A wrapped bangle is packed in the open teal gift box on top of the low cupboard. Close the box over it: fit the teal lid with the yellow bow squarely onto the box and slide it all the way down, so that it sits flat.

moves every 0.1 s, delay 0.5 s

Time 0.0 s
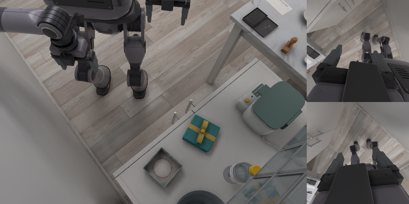C569 R440666346500600499401500511094e374627368 L511644375500600500401500510094e566601421

hold
L505505493498500500500
L512513481496500500500
L519522470494500501500
L523526463491500501500
L525528461489500501500
L525529459488499501460
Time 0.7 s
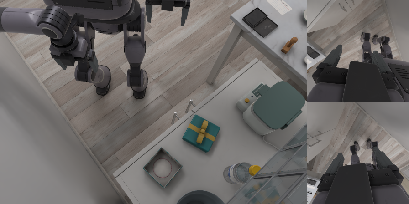C569 R440666346500600499401500511094e374627368 L512644374500600499401500510094e566602421

L525530458487499501460
L525529458487500501487
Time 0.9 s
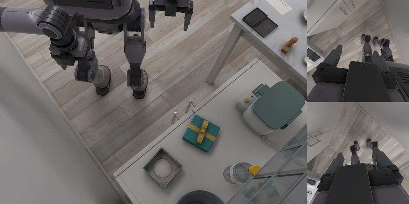C569 R440666346500600499401500511094e374627368 L516649368499600495401500510094e568606419

L524529459486500501500
L524530458486499501500
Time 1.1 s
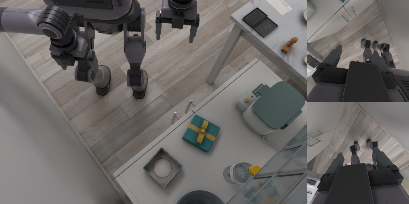C569 R440666346500600499401500511094e374627368 L521654359498599487401500510094e571613418

L523530458486499501500
L523531459486499501500
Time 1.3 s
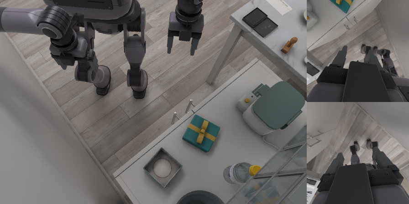C569 R440666346500600499401500511094e374627368 L526661351497598479400499510054e573621417

L522533459486499501500
L520534460487499500500
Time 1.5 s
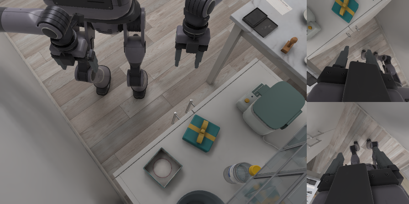C569 R440666346500600499401500511094e374627368 L532667342496595470400499510054e575632415

L517535462488500500500
L515536463488500501500e490530496
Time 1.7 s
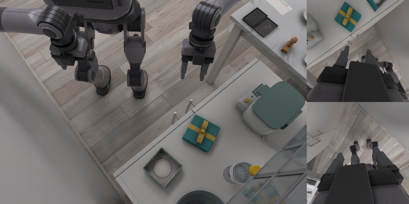C569 R440666346500600499401500511094e374627368 L536673333496592461400499509051e575645414

L511534469490500501500e489529495
L505531476493500500500e489525495
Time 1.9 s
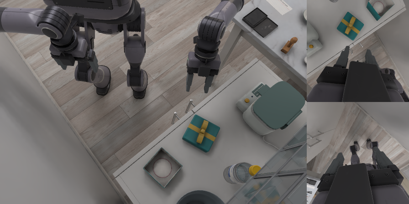C569 R440666346500600499401500511094e373627368 L541681325495588452400499509051e573654414

L502520485495499500500
L501508493
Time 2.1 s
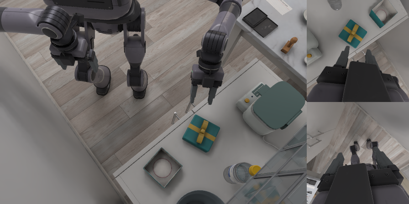C569 R440666346500600499401500511094e374627368 L545688317495583445400500509051e572659413

hold
hold
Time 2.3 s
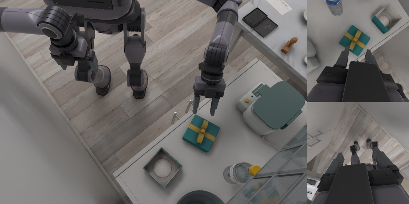C569 R440666346500600499401500511094e374627368 L547696311494579439400500509051e570665412

L500506496
L501512491
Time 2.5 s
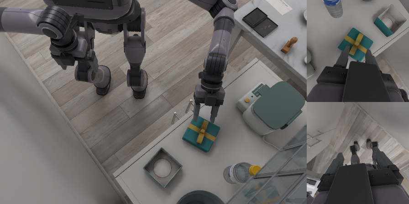C569 R440666346500600499401500511094e374627368 L548701307495577437400500509051e568669411

L501514489e496504492
L500512490500500500496e499499493
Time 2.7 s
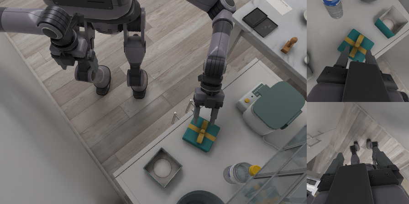C569 R440666346500600499401500511094e374627368 L548701307495577436400500508051e568670411

L499509492
L500507494
L500505496
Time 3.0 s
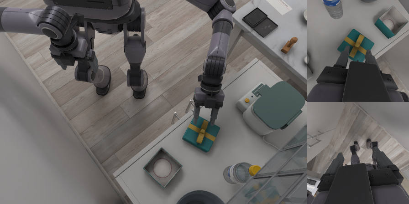C569 R440666346500600499401500511094e374627368 L548703306495577436400500508051e567671410

L500504497
L500502498500500500496
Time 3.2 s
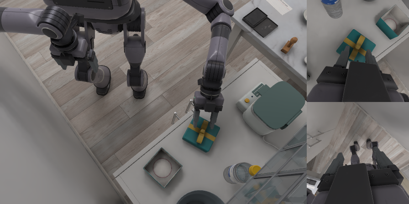C569 R440666346500600499401500511094e374627368 L549706303495577436400500508051e566671408

hold
L500499500500500500496
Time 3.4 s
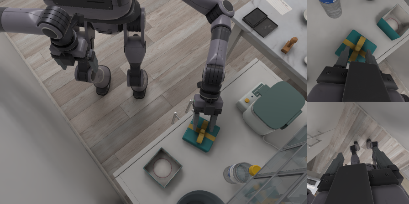C569 R440666346500600499401500511094e374627368 L548707302495577436400500508051e565672407

hold
L500500500500500500496
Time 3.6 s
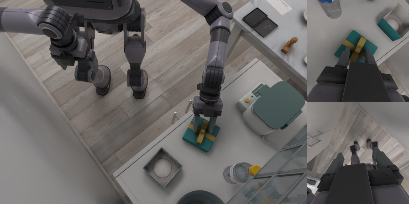C569 R440666346500600499401500511094e374627368 L548709301495577436400500508047e565672406

hold
L500500500500500500496
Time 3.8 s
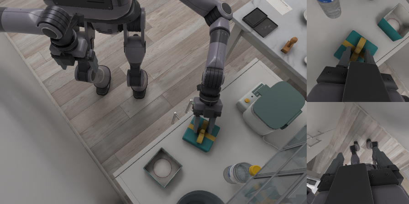C569 R440666346500600499401500511094e374627368 L548709301495577436400500508043e565673406

hold
L500500500500500500496
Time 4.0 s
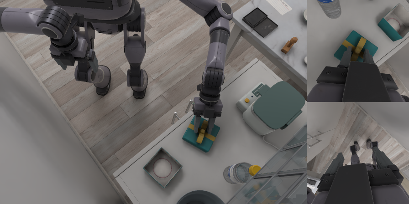C569 R440666346500600499401500511094e374627368 L548709301495577436400500508039e565672406

hold
L500500500500500500496
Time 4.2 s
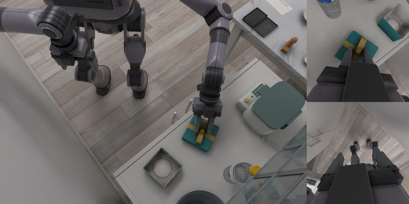C569 R440666346500600499401500511094e374627368 L548709301495577436400500508035e565672406

hold
L500500500500500500496
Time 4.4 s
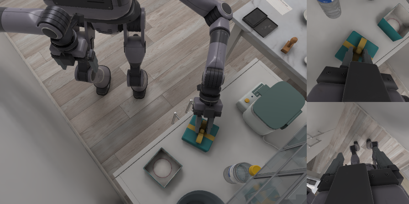C569 R440666346500600499401500511094e374627368 L548709301495577436400500508031e565672406

hold
L500500500500500500496
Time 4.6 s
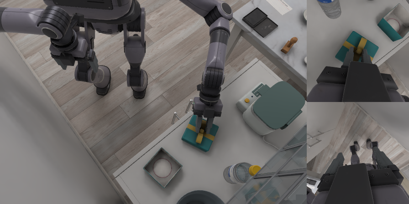C569 R440666346500600499401500511094e374627368 L548709301495577436400500508027e565672406

hold
hold
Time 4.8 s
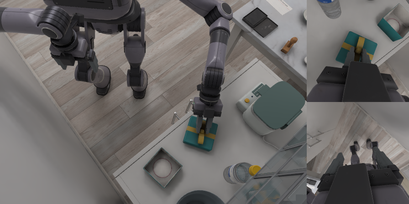C569 R440666346500600499401500511094e374627368 L548709301495577436400500508023e565672406

L500488501
L500474500500498500496
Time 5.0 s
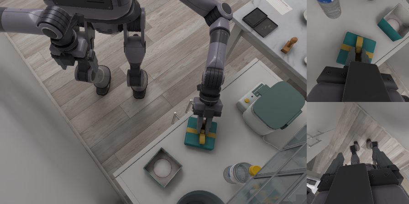C569 R440666346500600499401500511094e374627368 L548709301495577436400500508019e565672406

L498462498499492500500
L495461495500485500500
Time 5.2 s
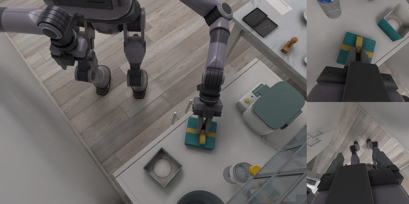C569 R440666346500600499401500511094e374627368 L548709301495577436400500508018e565672406

L488465489500481500500
L481474483500481500500
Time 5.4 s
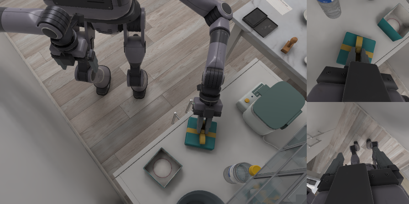C569 R440666346500600499401500511094e374627368 L548709301495577436400500508018e565672406

L476484479500480500500e468514458
L474493478500480500500e464512458
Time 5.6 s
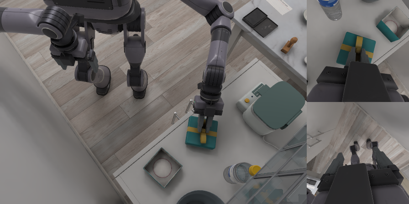C569 R440666346500600499401500511094e374627368 L548702301496577436400500506017e566669405

L472498478500480500500e467502461
L473499477500480500500e470491462
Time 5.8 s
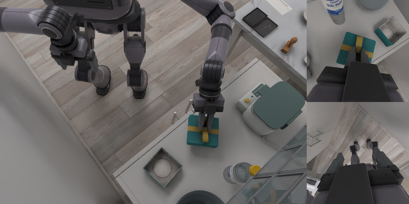C569 R440666346500600499401500511094e374627368 L547694299504577436400500493017e564670399

L473499477500480500500e470485464
L472499477500480500500e466482464
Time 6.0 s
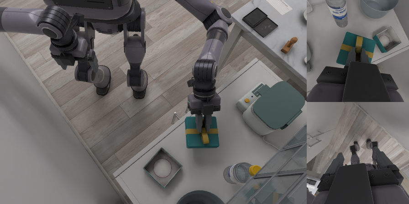C569 R440666346500600499401500511094e374627368 L542689295513577437402500479017e557672391

L472499477499481500500e462480465
L471500476499481500500e458477467
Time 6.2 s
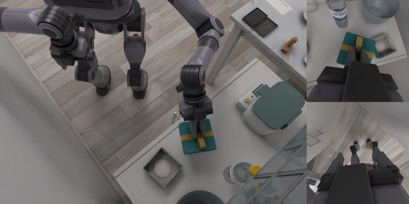C569 R440666346500600499401500511094e374627368 L537688291522577440406500465017e550673382

L470502475500482500500e452474470
L471505476500483500500e447472473
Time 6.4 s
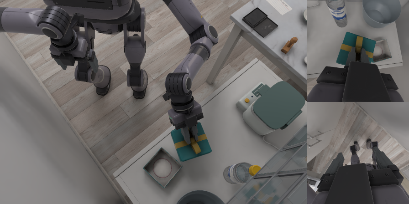C569 R440666346500600499401500511094e374627368 L531688286531577444413500451017e543670374

L478511482500488500500e456479483
L486515489500493500500e468489491
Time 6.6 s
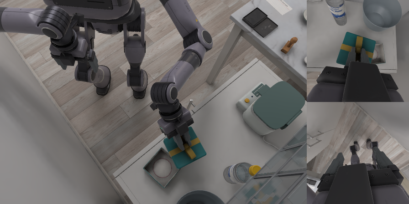C569 R440666346500600499401500511094e374627368 L525688281539577449421500439017e535666367

L493513495e485496497
L497505498
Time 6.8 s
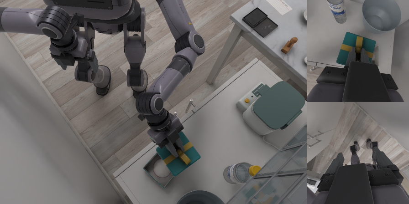C569 R440666346500600499401500511094e374627368 L519688276546577455430500429017e525660360

L500501500
hold
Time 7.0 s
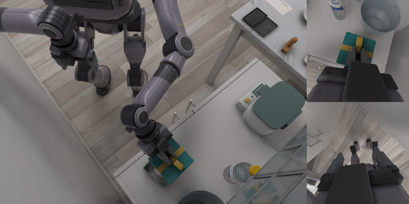C569 R440666346500600499401500511094e374627368 L514690271551577461439500421017e515655356

L500501500500500500500
hold
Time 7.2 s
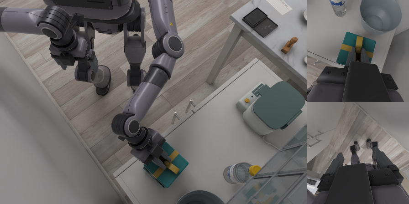C569 R440666346500600499401500511094e374627368 L511693269553576463442501418017e510654355

L499504500
L498511499500500501500
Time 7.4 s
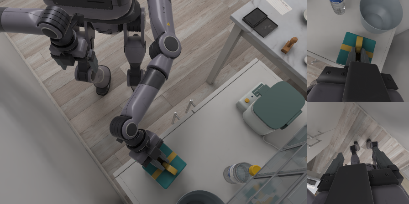C569 R440666346500600499401500511094e374627368 L511693269553577463442500418017e511654355

L498515499500500502500e499500499
L499512499e500498499
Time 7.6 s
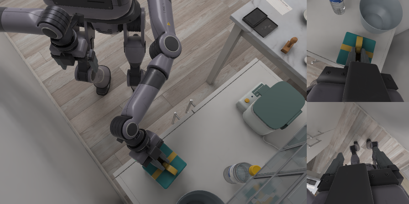C569 R440666346500600499401500511094e374627368 L511693269553577463442500418017e511654355

L500507500e501498499
L499506500500500500500e499500500
